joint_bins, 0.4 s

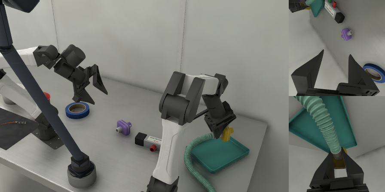R joints 7 13 100 47 108 37, 442 -283 941, 37 -28 -89, 56 83 -2, 27. L joints 52 -48 130 53 107 84, 209 122 1057, 65 -35 -68, -37 63 -68, 75. Camera -454 -655 1672, 66 54 -52, 64 -77 1

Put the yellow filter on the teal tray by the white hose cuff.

128 139 129 127 128 128 58 128 128 128 128 128 128 255
